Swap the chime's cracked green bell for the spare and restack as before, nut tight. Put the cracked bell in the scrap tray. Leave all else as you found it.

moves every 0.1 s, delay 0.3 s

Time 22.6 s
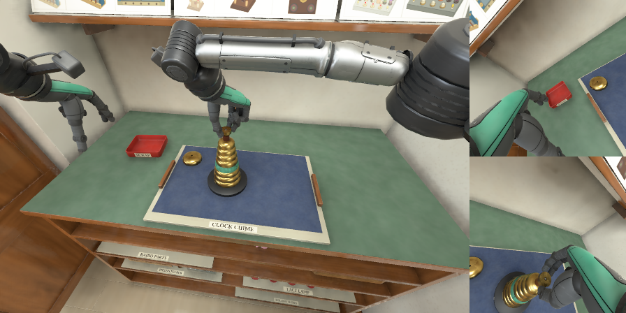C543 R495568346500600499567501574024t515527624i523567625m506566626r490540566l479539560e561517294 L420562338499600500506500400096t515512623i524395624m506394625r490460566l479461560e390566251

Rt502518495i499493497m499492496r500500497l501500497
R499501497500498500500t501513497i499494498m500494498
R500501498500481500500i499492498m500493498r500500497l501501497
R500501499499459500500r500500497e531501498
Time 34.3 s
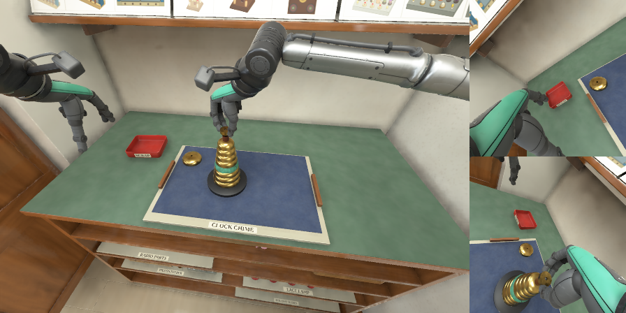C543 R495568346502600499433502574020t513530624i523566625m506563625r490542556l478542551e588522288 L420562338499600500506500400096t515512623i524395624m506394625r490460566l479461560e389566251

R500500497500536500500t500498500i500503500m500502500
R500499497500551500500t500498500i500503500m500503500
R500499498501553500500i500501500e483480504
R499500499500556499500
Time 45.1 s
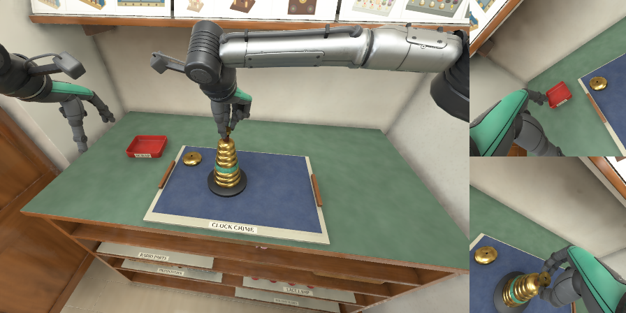C543 R495568346500600499543501590024t513527625i524565626m507566625r490540566l479539559e566512292 L420562338499600500506500400096t515512623i524395624m506394625r490460566l479461560e390566251

R502500497500440500500t501517495i499492497m500494497r500500497e546511494
R501501498500439500500t500518494i498491497m500493497r500500497l501500497
R501501498500440501500t499517495i498490497r500500497
R502501498499442501500r500500497l500500498e525525497
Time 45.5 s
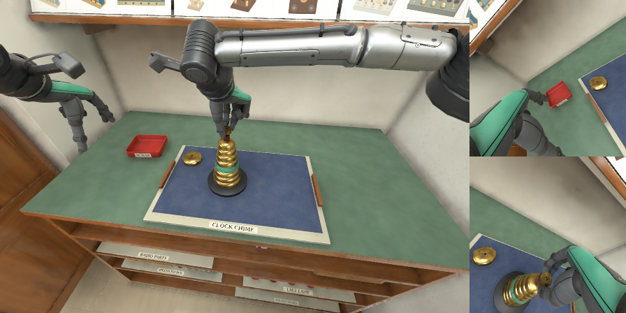C543 R495568346501600498527502596020t515529624i524564626m506565625r490540564l479539558e570512291 L420562338499600500506500400096t515512623i524395624m506394625r490460566l479461560e390566251

R502501498499445501500t499515496i499491498l500500498
R502501499500447501500t500507498i500496499m500497499r500500499l500500499
R501501498499447501500t501500500i500500499m500499500r500500501l500500501
R501501498499465501500t501499500i500501500m500501500
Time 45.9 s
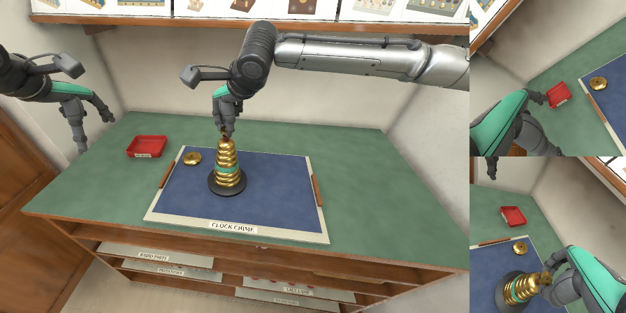C543 R495568346501600498448502585020t515530624i524565625m506566625r490540561l479539555e587518288 L420562338499600500506500400096t515512623i524395624m506394625r490460566l479461560e390566251

R500501498500503501500t500498500i499501500m500501500
R500501498500536501500t500498500i500502500m500502500e499486498
R500499497501550500500t500497500i500503500m500503500
R500499497501553500500t500497500i500503500m500503500
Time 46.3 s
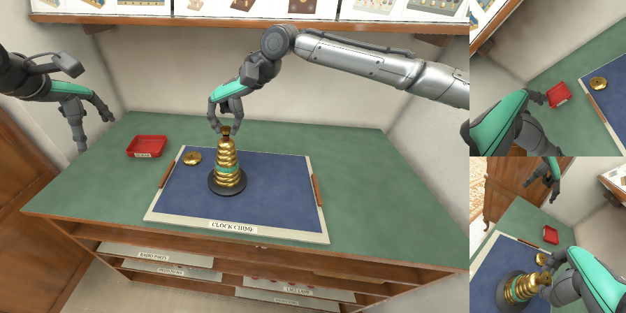C543 R495568346501600499407502536023t516528624i524566625m506566625r490540561l479539555e588527289 L420562338499600500506500400096t515512623i524395624m506394625r490460566l479461560e390566251

R499500498500556500500e472482508
R499501499500558500500m500499500r500500501
R498500499500560499500t500499500m500499500r500500502l500500502e449486513
R498500498500561499500t500502500i500497499r500501505l500500504
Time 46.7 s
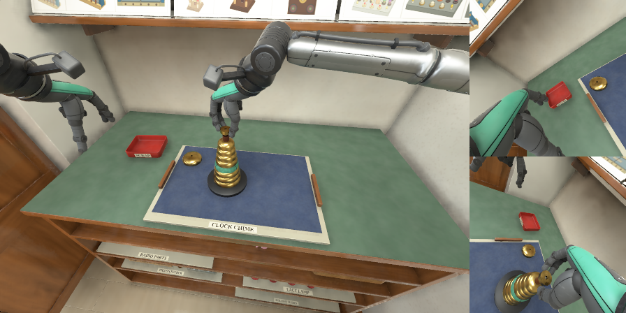C543 R495568346501600499441502581029t515525624i524570626m506570625r490540561l479539555e588519288 L420562338499600500506500400096t515512623i524395624m506394625r490460566l479461560e390566251

R498500497500561499500t500505500i500494499m500496500l500500504e437497511
R499501496500559499500i500494500
R500501497500542499500t500499500m500496500r500500501
R500501497500520499500i500501500m500496500
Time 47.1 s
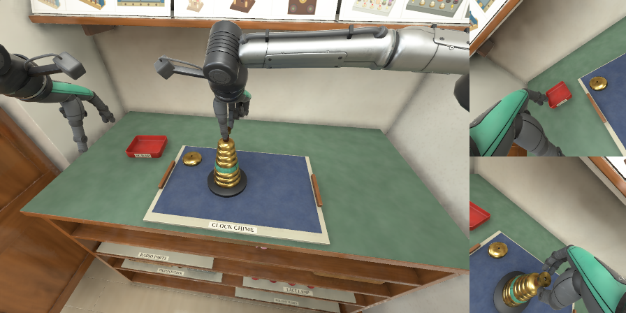C543 R495568346500600498519502598030t515524624i524570626m506569625r490540563l479539557e573511291 L420562338499600500506500400096t515512623i524395624m506394625r490460566l479461560e390566251

R501501496t501506498i499498499m500498499r500500499
Rt501514497i499495498m500496498r500500497l501500498
Rt501510498i499496499m500498499
Rt500509498i499495499m500498499r500500497l501500497
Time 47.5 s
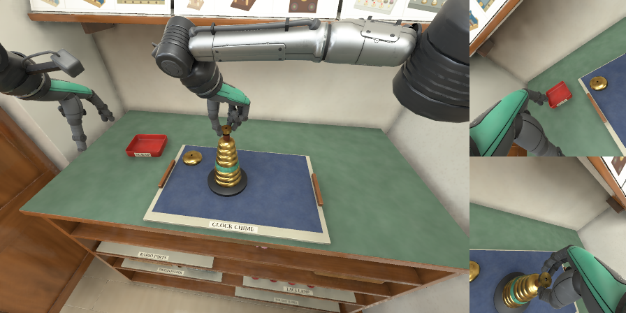C543 R495567346500600499570500571025t515525624i524565626m506566625r490540566l479539559e558511292 L420562338499600500506500400096t515512623i524395624m506394625r490460566l479461560e390565251

Rt500510498i499493498m500497499r500500497l501500497
R501500498t500511497i499492498
Rm500496499r500500497l500500498
Rr500500497l500500498
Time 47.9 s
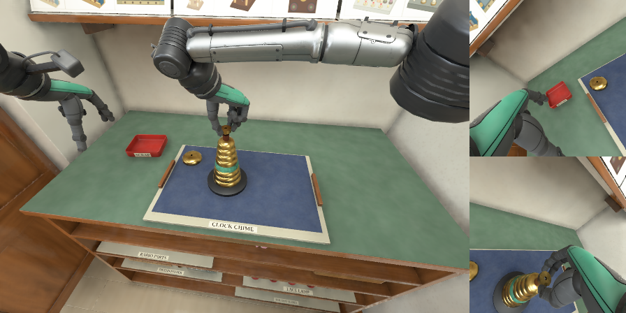C543 R495567346501600499570500571021t516529624i524566625m506564624r490540563l479539557e557511292 L420562338499600500506500400096t515512623i524395624m506394625r490460566l479461560e390566251

Rl500500498
Rr500501497l500501498
hold
R501500498499491500500
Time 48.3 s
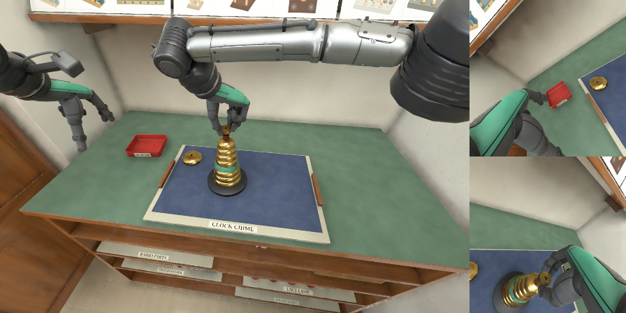C543 R495567346501600499570500571021t515529624i524566625m506564624r491540559l479539554e557511292 L420562338499600500506500400096t515512623i524395624m506394625r490460566l479461560e390566251

R501500499499470500500t500512497r499501499l500501499e521500499
R501500499500450501500
R502500498500441501500t501513497i499492498r499501499l500501499
R501501498500440501500t501515496i499491498m500495498r500501499l500501499e546515495
R501501498500440500500t501516495i498490497m500494498
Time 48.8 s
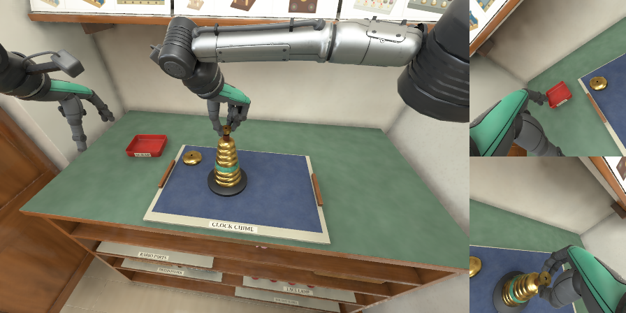C543 R495568346501600498557501582020t515529624i524565625m506564624r490541557l479540552e561510292 L420562338499600500506500400096t515512623i524395624m506394625r490460566l479461560e390566251

R501501498500440501500t501517495i498489497r500501499
R501501497499443501500
R501501497499446501500t501512497i499492498m500495499
R501502497499447501500t500504499i500497499m500498499
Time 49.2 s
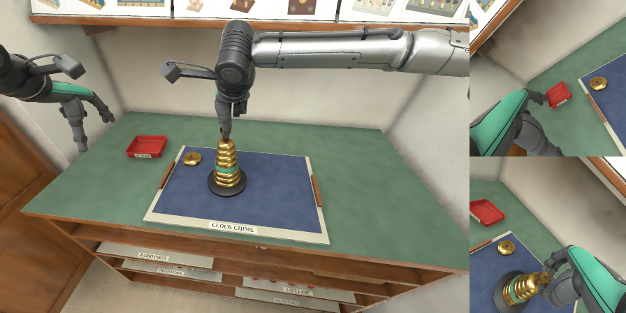C543 R495568346501600498479502598020t515529624i524566625m506564624r490542556l478542551e581513289 L420562338499600500506500400096t515512623i524395624m506394625r490460566l479461560e390566251

R501502497499449501500t500499500i500500499m500500499
R501502497499476502500t500498500i500501500m500501500e488523509
R500501497500515501500t500498500i500501500m500501500
R500501498500543500500t500497500i500502500m500502500
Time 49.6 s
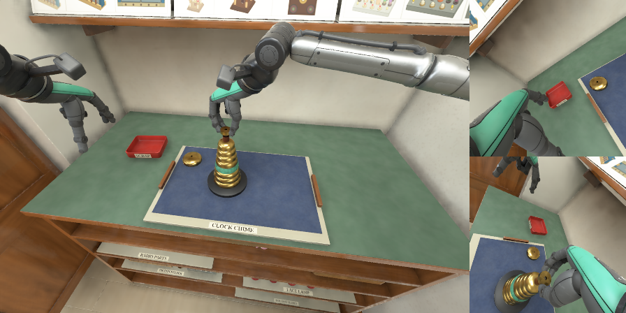C543 R495568346502600499417502556020t515530624i524567626m506564625r490543556l478542551e589523288 L420563338499600500506500400096t515512623i524395624m506394625r490460566l479461560e390566250

R499499497501552500500t500496500i500503500m500503500
R499499498500554500500
R499499498500556500500i500501500m500502500r500499502l500498502
R499500499500559499500r500500503l500498504e457485513
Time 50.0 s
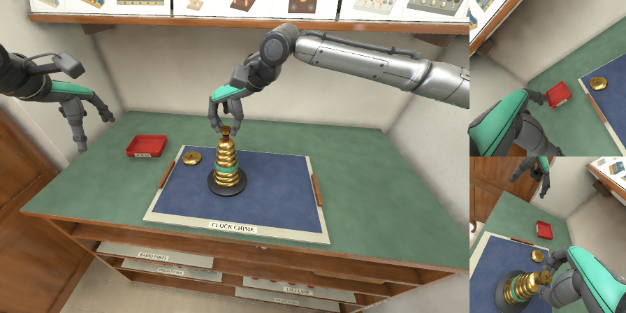C543 R495568346501600498419502559025t515527624i524568625m506566625r490543556l478542551e589524288 L420562338499600500506500400096t515512623i524395624m506394625r490460566l479461560e390566251

R498501498501561499500m500501500r500499504l500499503
R498500498501561499500t500503500i499497500m500498500r500498509l501499507e440493514
R499500498501561499500t500504500i499495500m500496500
R500500497500556498500e438502508
